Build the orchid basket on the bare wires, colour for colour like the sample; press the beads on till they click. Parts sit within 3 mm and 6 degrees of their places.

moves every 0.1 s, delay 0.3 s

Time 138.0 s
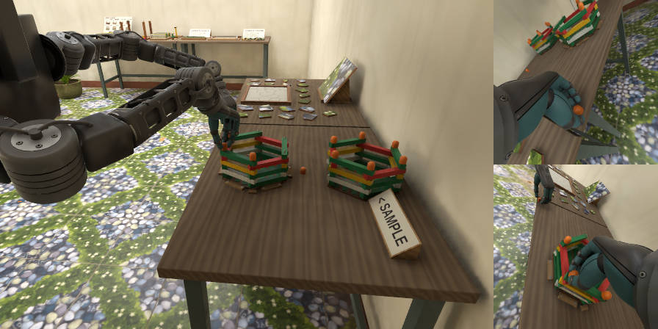C529 R485588451500600500560500580009t516533624i523556625m507558625r490543555e427550353 L480613557500600501438500578030t515476624i524431625m507431625r490460566e383537573

Rt500498500i500502500m500502500 Li500504500m500505500
Rt500496500i500504500m501504500 Lt500497500i500505500m500505500
Rt500490500i500514500m500512500r500499503 Lt500497500m500505500
Rt500477500i499522499m500524499r500499505 Lt500497500i500505500m500505500
Rt500481500i500524499r500499506 Lt500497500i500505500m500505500
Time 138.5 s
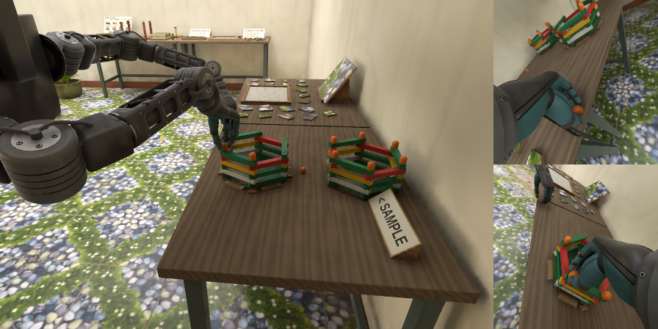C529 R485588451500600500560500580012t516531624i524556626m506559626r490543555e427550353 L480613557500600501438499578022t515472624i524435625m507435625r490460566e383537573

Rr500499506 Lt500496500i500505500m500506500
Rt499496500m500504500r500499505 Lt500501500i500505500m500501499
Ri500502500r500499504
Lt500493498i499502499m499504498r500500499
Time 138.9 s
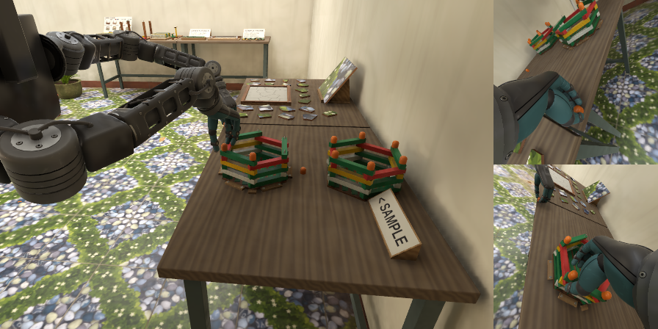C529 R485588451500600500560500580051t516513625i523577625m507580625r490542560e427550353 L480613557500600501438499578014t515470624i524440625m507441626r490460566e383537573

Lt501485496i499504498m499507498r500500497
Lt501488497i499502498m499506498
Lt501488497i499504498m500506498r500500497
R500492499 L500492499t501488497i499505498r500500497
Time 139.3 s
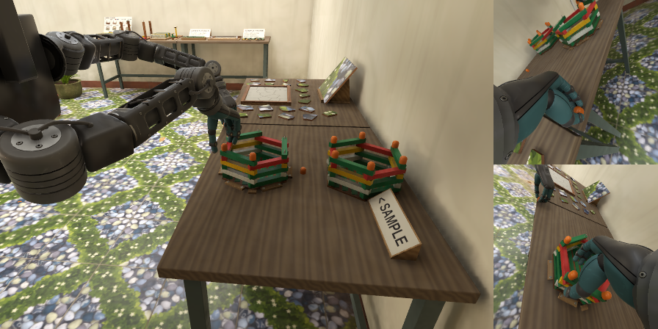C529 R485588451500600500560500580061t515509624i524584625m507584625r490540565e427550353 L480613557500600501438500578013t515471624i524444626m507442625r490460566e383537573

R500477498 L501478497500499500500m500506497
R500469488 L507469490500496500500m499507497r500500497
R500474473 L515471477500492500500t500489497r500500497
R499487457e490495465 L522477464500488500500
